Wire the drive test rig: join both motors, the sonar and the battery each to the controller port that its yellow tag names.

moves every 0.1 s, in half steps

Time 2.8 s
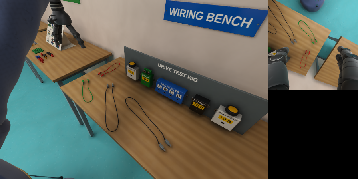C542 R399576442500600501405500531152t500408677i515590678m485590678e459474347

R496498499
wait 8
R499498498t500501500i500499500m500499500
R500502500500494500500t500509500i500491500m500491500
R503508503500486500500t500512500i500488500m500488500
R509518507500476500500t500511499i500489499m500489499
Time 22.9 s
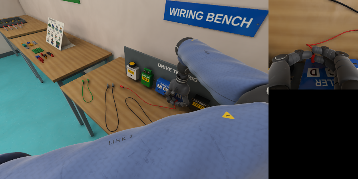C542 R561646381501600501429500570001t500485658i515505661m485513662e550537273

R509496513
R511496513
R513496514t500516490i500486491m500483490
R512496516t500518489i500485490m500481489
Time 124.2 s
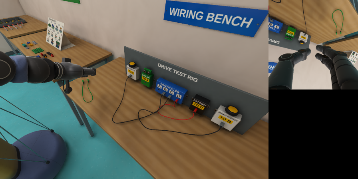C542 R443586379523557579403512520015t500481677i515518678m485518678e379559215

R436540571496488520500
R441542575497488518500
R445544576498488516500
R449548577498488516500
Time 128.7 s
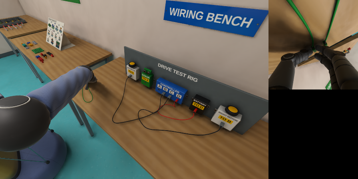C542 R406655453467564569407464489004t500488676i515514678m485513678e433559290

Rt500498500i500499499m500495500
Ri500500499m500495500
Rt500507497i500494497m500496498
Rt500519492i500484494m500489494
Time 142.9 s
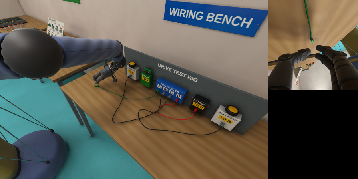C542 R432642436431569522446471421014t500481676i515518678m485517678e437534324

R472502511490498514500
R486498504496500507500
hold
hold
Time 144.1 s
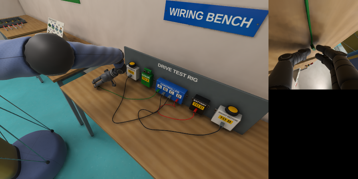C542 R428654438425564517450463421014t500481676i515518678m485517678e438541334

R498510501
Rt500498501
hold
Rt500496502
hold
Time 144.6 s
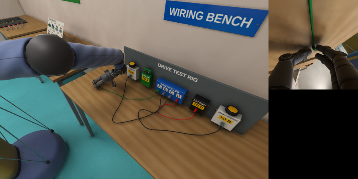C542 R428655438425564518450464421012t500483675i515518678m485517678e438541334

Rt500495502e503518505
R495504496e504538499
Rt500494503e502544501
Re501546502
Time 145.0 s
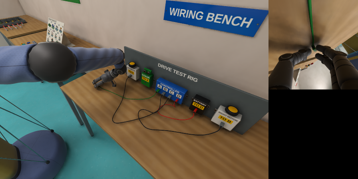C542 R428655438425564518450464421012t500483676i515518678m485517678e439547332

Rt500494503e503550503
Rt500493503e501550504
Re500544506
Rt500492502
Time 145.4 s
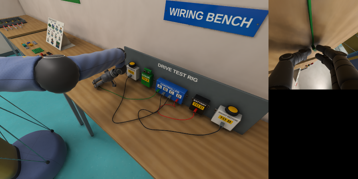C542 R428655438425564518450464421012t500483676i515518678m485517678e439556331

hold
Rt500491502
Rt500491503
hold
Rt500497502i500496500m500498500
Rt500502501i500495500m500496500
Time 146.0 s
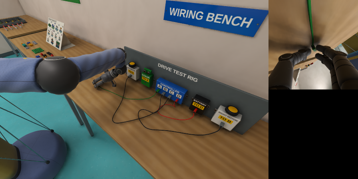C542 R428655438425564518450464421012t500482676i515517678m485517678e439556331

Rt500503501i500495500
Rt500504501i500494500m500496501
Rt500503501i500494500m500496501
Rt500499500i500499499m500495500
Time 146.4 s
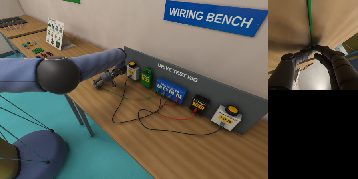C542 R428655438425564518450464421003t500487677i515513679m485513679e439556331

Ri500500499m500494499
Rt500511495i500490496m500492496
Rt500523489i500481492m500485492
Rt500531482i500472487m500479488
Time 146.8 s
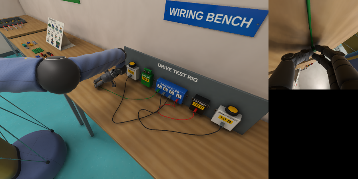C542 R428655438425564517450463421000t500491675i515513678m485503675e439556331

Rt500527484i500471486m500483491e502498507
Rt500526485
Rm500486492e502492507
hold
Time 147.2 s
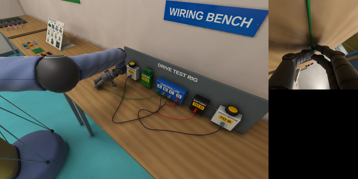C542 R428655438425564517450463421000t500492674i515513678m485501674e439555332

hold
R496500499
R496494499
R496484499
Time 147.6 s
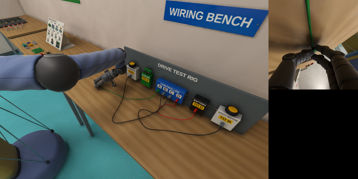C542 R428655438425564517450463422000t500492674i515513678m485501674e439554332

R496470499t500524487m500487493
R496454499t500519491i500475489m500491496e498464501
R496444499t500513494i500480492m500495498e498450501
R498440501t500509496i500483493m500499499e500456500
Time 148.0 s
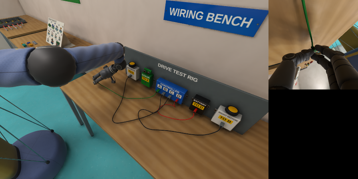C542 R427645438425564518450464421000t500491675i515513679m485502675e439547330

R498446501m500498499e500470500
R498458499
R496472499
R498484501
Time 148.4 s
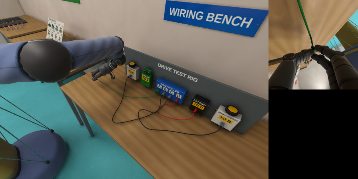C542 R428637437425564518450463421000t500491675i515513679m485503675e438542328

hold
hold
hold
hold
hold
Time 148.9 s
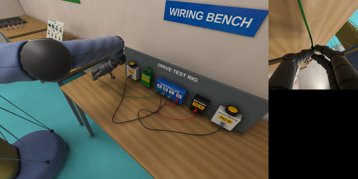C542 R428637438425564517450463421000t500491675i515513679m485503675e438541328

hold
hold
R494492492502500494500
R491486481501500488500
R487474467503502476500
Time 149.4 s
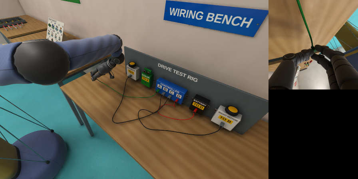C542 R427636435430569518448467421000t500491675i515513679m485503675e438540324

R483466458504502466500
R485458450505504460500t500511495i500481492m500496498
R490456454508506457500t500514493i500479490m500493496
R500458463511508455500t500511495i500481492m500496498
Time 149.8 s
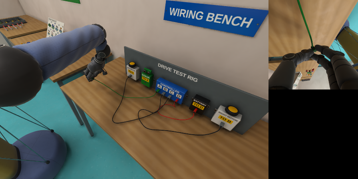C542 R425629426451584524439486422000t500491675i515513679m485502675e434535301

R508458473511510455500t500509496i500483492m500498499
R517458484513512456500e475482428
R523460494515514456500e476488431
R529462502516518459500e479498442
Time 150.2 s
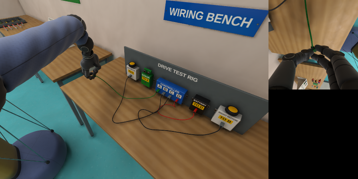C542 R431619422489592538432520430000t500491675i515513678m485502675e429531284

R534464506517520461500t500513494i500480491m500495497e481506449
R540464512521522462500t500511495i500481492m500496498e482510453
R543466517523524463500t500514493i500479490m500494497
R546470520525526465500t500517492i500476489m500492496
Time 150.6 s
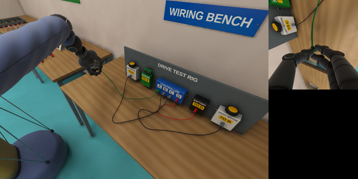C542 R442611425521584551430549448000t500491675i515512678m485502674e425532275

R550474521525528465500t500520489i500474487m500489494
R557480520526530468500t500523487i500472485m500488493
R557486519527530470500t500526485i500470483m500486492
R560494517529532471500t500525486e502532494
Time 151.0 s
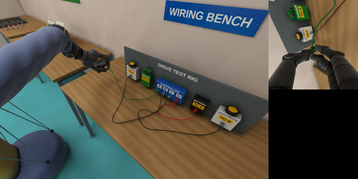C542 R455607430550565557436572475000t500492675i515512678m485500674e425536272

R562502516531534473500i500469484
R565510514530534475500
R564522510529534477500
R559530506526532481500
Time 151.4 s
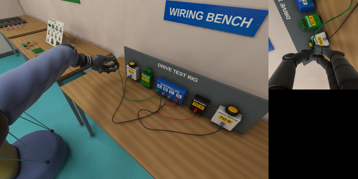C542 R470609432574542553446584508000t500492675i515512678m485500673e427544275

R553536503525530484500e511544520
R548538501523528486500
R544542498520526487500e518520540
R542546498520524489500e524486567
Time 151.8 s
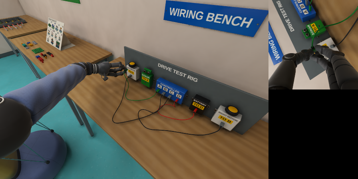C542 R481618432587527542458585532000t500492675i515512678m485500673e430551282

R542548500520524489500e532464599
R546556499520526489500e532468626
R549566495520528489500e531488638
R547568497517526490500e523514629
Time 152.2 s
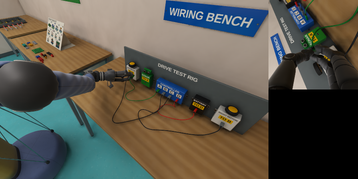C542 R492631430595516527471581551000t500492675i515512678m485500673e437545306

R540564497517524492500
R528550498512520493500
R515532500507514496500i500468483
R506514502
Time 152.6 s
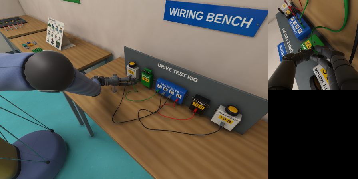C542 R498641429598512516481577561000t500492675i515512678m485500673e439549325

Rt500523488i500470484m500488494
R497496503501500498500t500518491i500473486m500492496
Rt500513494i500477489m500496498
Rt500508497i500481491m500499499
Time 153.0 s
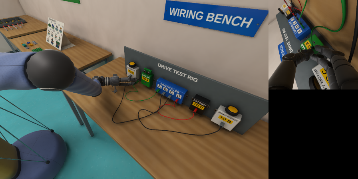C542 R499641429598511516482577561000t500491675i515512678m485501674e439549327

hold
Rm500498499
hold
R496498499
hold
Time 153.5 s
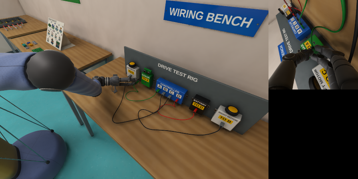C542 R499641429598511516482577561000t500490676i515512678m485502674e439549327

R498496499
hold
hold
hold
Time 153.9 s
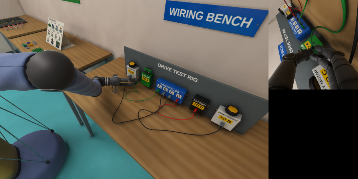C542 R499641429598511516482577561000t500490676i515512678m485502674e439549326

R509500490502498501500
R522504481502496501500
R527506479502494501500t500511495i500480490m500497498
R524504482504494501500t500509496i500481491m500498499e495542446
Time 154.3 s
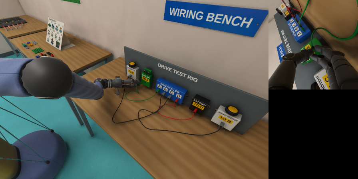C542 R504642426598511519479576562000t500490676i515512678m485501674e439551321

R518504487e494550448
R517504486502496501500t500511495i500480491m500497499e494538457
R512500493i500481491e495530467
R509496496e495530476
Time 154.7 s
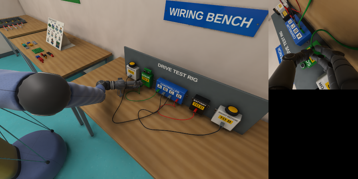C542 R508643424597512521477575562000t500490676i515512678m485501674e438558312

R507500506500498500500t500509496m500498499e493532479
R509496511e496532484
R509496513e497534489
R509496513e496532491
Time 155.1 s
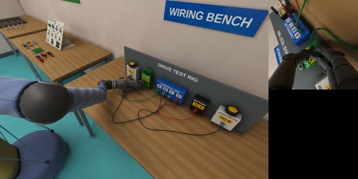C542 R511644426597512521477575562000t500490676i515512678m485501674e437564310

R508496515e496532493
R508496515t500511495i500481491m500497498e497532495
R507496510t500515493i500479490m500494497
Rt500518492i500477489m500492496
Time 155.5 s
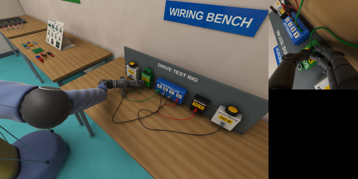C542 R511644427597512521477575562000t500490675i515511677m485500674e437568309

Rt500521490i500475488m500490495
Rt500524488i500472486m500489494
Rt500522488i500481492m500491495
R501496502t500508497i500493498m500497499
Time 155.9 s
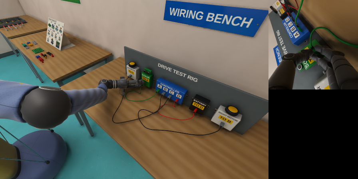C542 R511644427597512521477575562000t500490675i515511678m485499673e437568309

R497496497t500499500i500501500m500501500
R497494497t500497500i500502499m500503500
R497494497501498498500t500496500i500502499m500504500
R490494493501492498500t500496500i500503499m500505500
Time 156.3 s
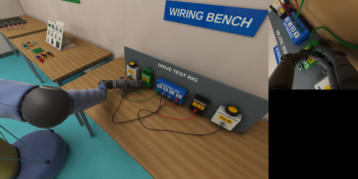C542 R511644427597512523476575562000t500486675i515514677m485503674e437567309

R483496487500488500500t500494501i500505501m500511503e494508463
R484498485500486500500t500494501m500512504e489518451
R485498485500486500500t500497501m500510503e489520451
R488498490500486500500m500506502e488514455
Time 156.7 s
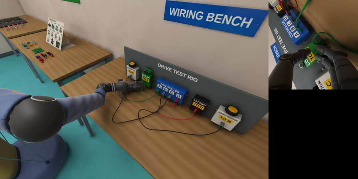C542 R508644423594512532470575559013t500481677i515518678m485515677e435568300

R491496495500488500500i500499500m500504501e488512461
R495496496501492498500
hold
hold
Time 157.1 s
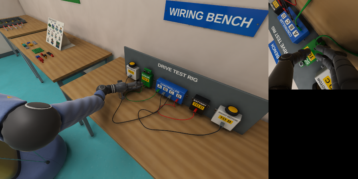C542 R508644423592512537468575558014t500481677i515518678m485517678e433569295

hold
Re496512493
R496496501
R492496500e495518490
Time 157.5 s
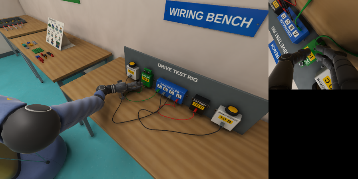C542 R507644423592512537468575558014t500481677i515518678m485517678e433571294

R487494501e495520490
R473492499
R459484497
R447468489
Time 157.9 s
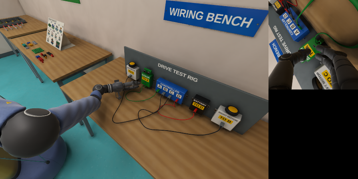C542 R501642422592512537467575558014t500481677i515518678m485517678e432573292

R442452477
R442438464
R442428454e479494436
R443422450e473494428
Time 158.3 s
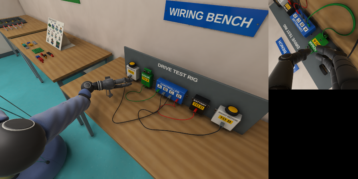C542 R488628414592512537467575558014t500481677i515518678m485517678e429570282

R445420451e477486435
R446420455e477480441
R449426460e476482445
R456436471e482482462
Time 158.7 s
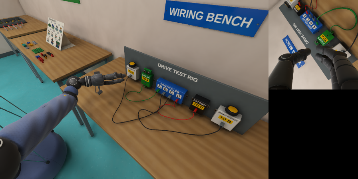C542 R478612404592512537467575557014t500481677i515517678m485517678e424566269

R463454485
R482484512
R503512532
R518534545
